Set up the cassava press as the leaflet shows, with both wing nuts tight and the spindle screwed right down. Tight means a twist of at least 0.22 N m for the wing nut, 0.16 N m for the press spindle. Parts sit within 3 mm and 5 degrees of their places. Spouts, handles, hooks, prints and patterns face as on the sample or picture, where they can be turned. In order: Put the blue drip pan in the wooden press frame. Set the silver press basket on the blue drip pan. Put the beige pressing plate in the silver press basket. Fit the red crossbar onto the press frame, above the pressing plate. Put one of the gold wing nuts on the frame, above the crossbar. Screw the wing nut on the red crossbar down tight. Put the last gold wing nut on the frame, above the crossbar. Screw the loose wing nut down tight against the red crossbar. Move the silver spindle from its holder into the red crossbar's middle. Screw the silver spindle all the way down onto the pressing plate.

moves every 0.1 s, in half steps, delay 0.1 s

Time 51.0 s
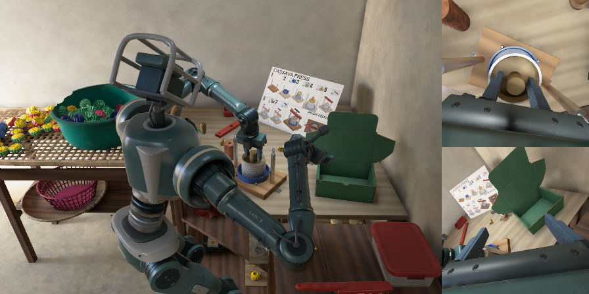C532 R574675518547548574571528436110e537680410 L526717572512598519585500447046e467646614

L494450494
L494440501502502499500
L500442530504502498500
L505452563504502498503
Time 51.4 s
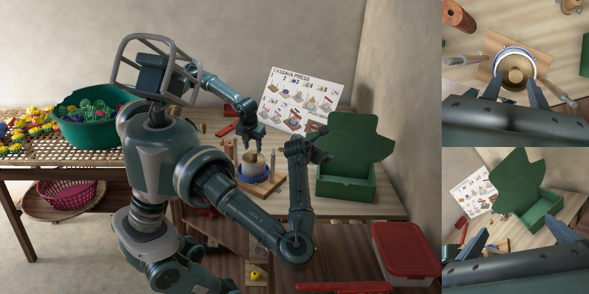C532 R574675518547548574571528436110e537680410 L525705572513597520584500446046e466641614

L508474589504502498500
L510496602505504497500e454502532
L511512606505504497500e457510530
L511518606504502495500e461516528
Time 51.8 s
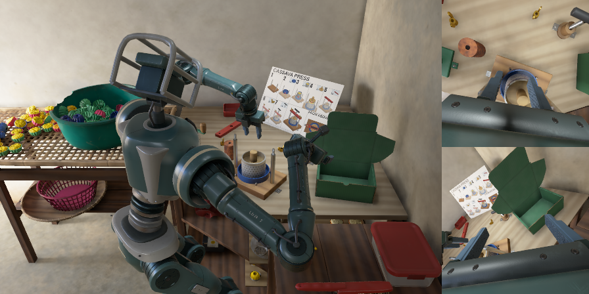C532 R574675518547548574571528436110e537680410 L526700589515596522583500445049e457640620

L510524604504502495500
L510526604505504497503
L507526604505504497500
L501526602505504497500
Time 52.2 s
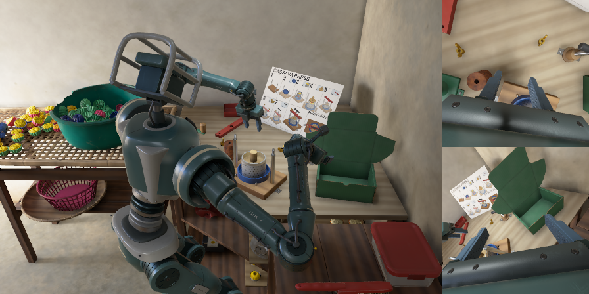C532 R574675518547548574571528436110e537679410 L528705613518595524582499443052e449644625

L495528603504504495500
L490530602504502495503
L483530601505502497500
L477530599507504496500
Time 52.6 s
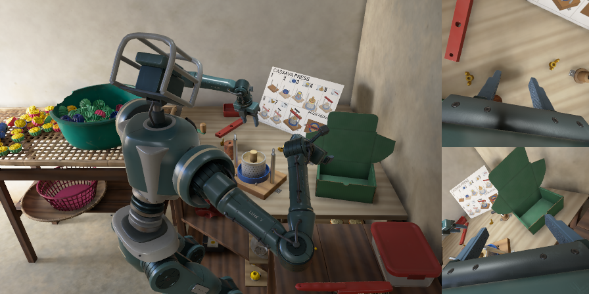C532 R574675518547548574571528436110e537679410 L527712639521594527580499440055e442650629

L468532595506504494500
L462532592504502495500e463516511
L455532589505502497500e462514510
L452532586505504497504e459516509
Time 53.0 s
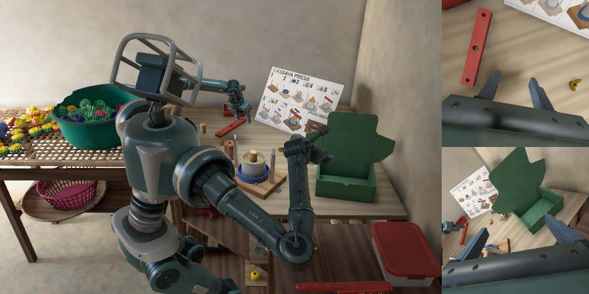C532 R574675518548548574571528436110e537680410 L519720660524592530579499439055e434655632

L449538585505504497500
L451540584504502495500
L460546581504502495500
L470552574505502497500
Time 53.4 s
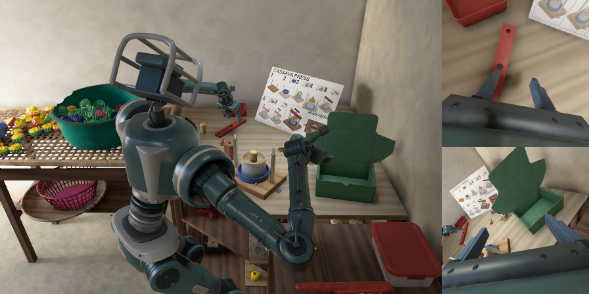C532 R574675518547548574571528436110e537679410 L508728679528590533577499437059e426659634

L485546552504502498500
L498532529
L501516511
hold
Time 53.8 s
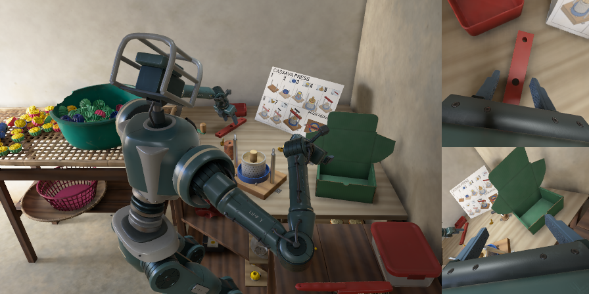C532 R574675518548548574571528436110e537679410 L505737689529589534577500436059e427665633

L502500499502500499500
hold
hold
L501504497
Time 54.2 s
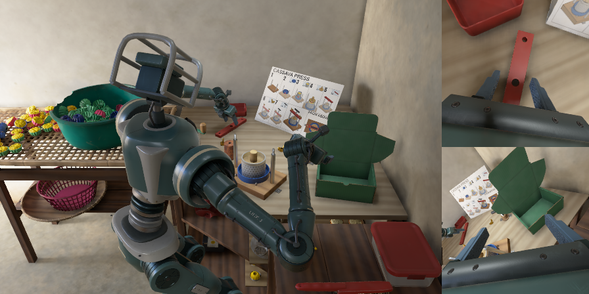C532 R574675518548548574571528436110e537679410 L506737689530589535576500436059e428666633

L503512496501502502500
L506524499
L509530504
L508524507
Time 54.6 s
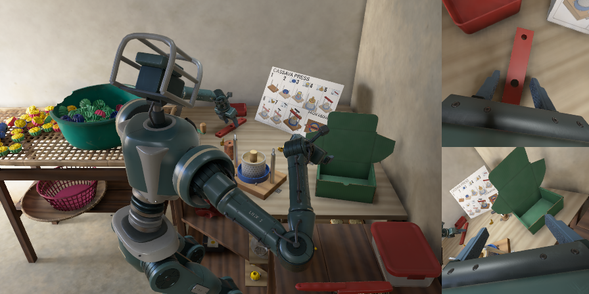C532 R574675518548548574571528436110e537679410 L506741689529589535576501435059e429667633

L506514506
L502508504
hold
hold
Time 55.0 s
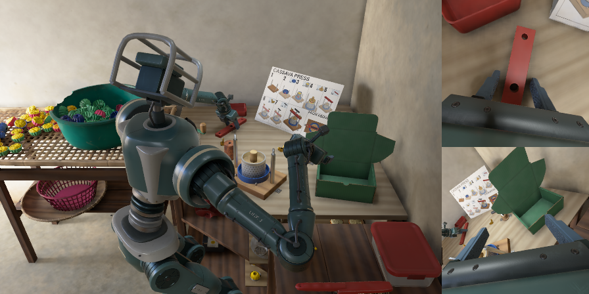C532 R574675518548548574571528436110e537679410 L508744690529589535576501435059e432670632

hold
L499500498500500500460
L500500500500500500460
L498498501500500500460
L500500500500500500460
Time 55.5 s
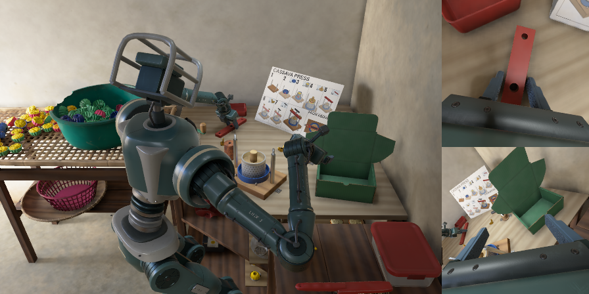C532 R574675518547548574571528436110e537679410 L508744690529589535576501435041e432670632

L500500500500500500463
hold
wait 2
L500484500500502500500
L503466496500506500500
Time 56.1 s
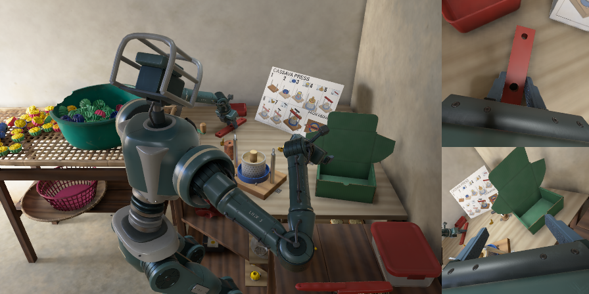C532 R574675518547548574571528436110e537679410 L507744689529589535576500435036e432670632

L513436482502516499500
L523416462500526500500
L533416443500532500500
L539428430500534500500
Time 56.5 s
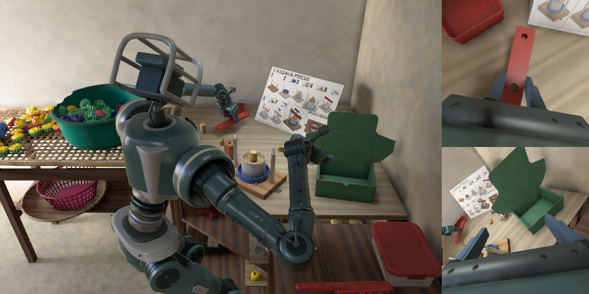C532 R574675518547548574571528436110e537679410 L511730684534589530565501424036e428664633

L545440420499532498500e500468500
L547446415499532498500
L545452411500534500500
L544456410498534501500
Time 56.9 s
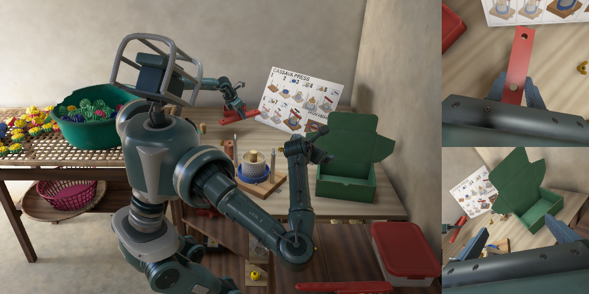C532 R574675518548548574571528436110e537680410 L519719668540589522547501412036e427658634

L540458407498532501500
L532458405500532500500
L524458402500532500500
L517460399499532498500
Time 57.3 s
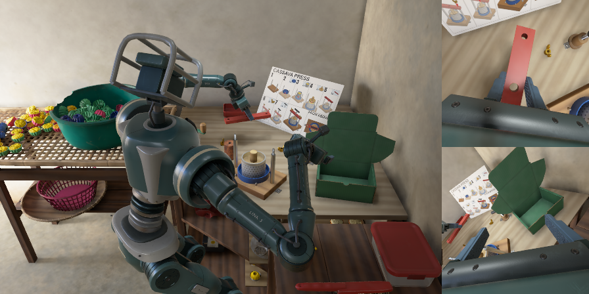C532 R574675518547548574571528436110e537680410 L528710648544589511523501403036e429654633

L512462397500534500500e507480496
L506462399498534501500e509476495
L501462399498532501500
L496464397499532498500
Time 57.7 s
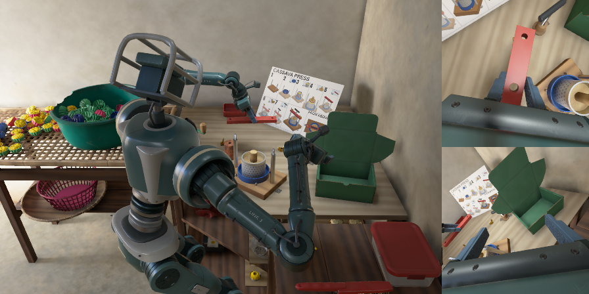C532 R574675518547548574571528436110e537680410 L531700622545589498495500400036e431650632

L493466396499532498500
L489466397498532501500
L486468396498534501500
L484470397500534500500
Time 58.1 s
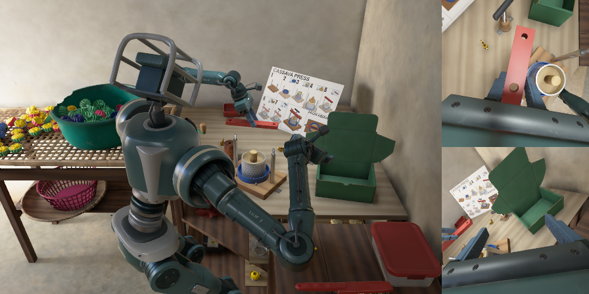C532 R574675518547548574571528436110e537680410 L529693599543589486470500405036e434647631

L482472398500532500500
L484476397500532500500e532482487
L484488397498532501500e535484485
L485498406498530501500e537490484
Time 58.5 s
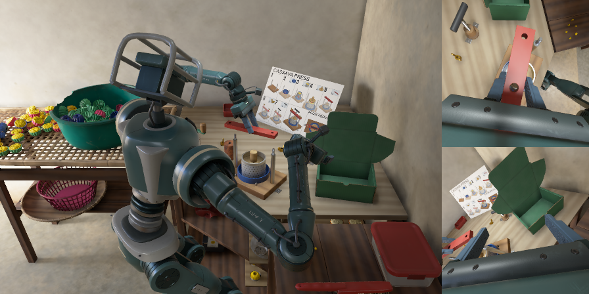C532 R574675518547548574571528436110e537679410 L526688576539589476447500415036e440644629

L489510435500522500500
L493518467500514500500
L496514489
L499504498
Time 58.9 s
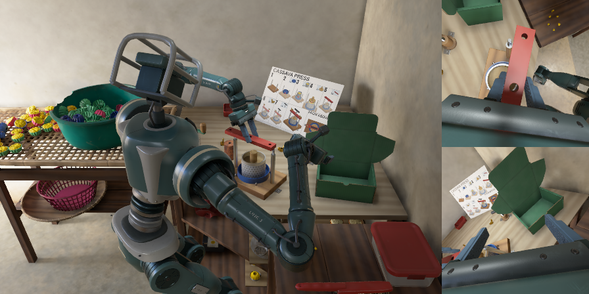C532 R574675518547548574571528436110e537679410 L523691564534589471435500424036e446643626

hold
L500498500500500500500
L501498502
L503498505
L508500510
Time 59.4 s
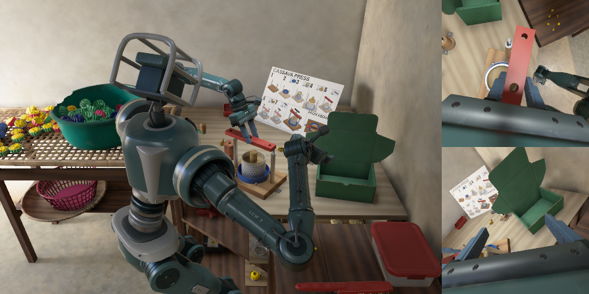C532 R574675518547548574571528436110e537679410 L524691564534589470435500424036e446644626

L514502517
L517506523501500497500
L516508521
L512510514
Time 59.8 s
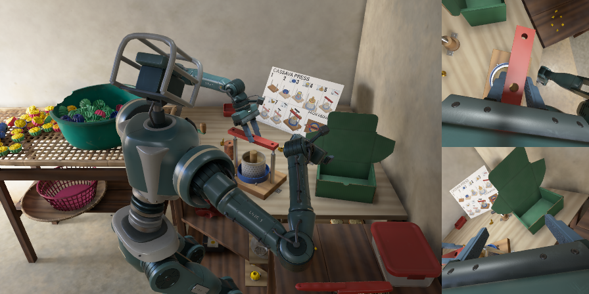C532 R574675518547548574571528436110e537679410 L527693568535589471435501424036e446645627

L507514508
L501516502
L500518500
L500518500
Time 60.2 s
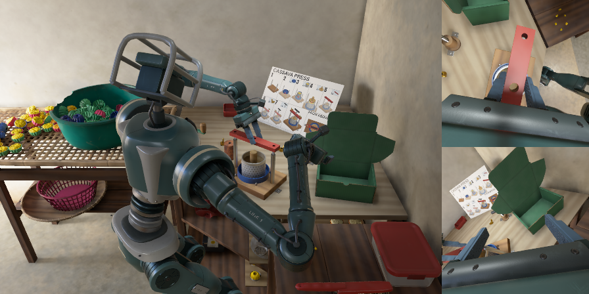C532 R574675518547548574571528436110e537679410 L528696569535589471435501424036e447647627

L500516500
L500516500
L500514500
L500512500
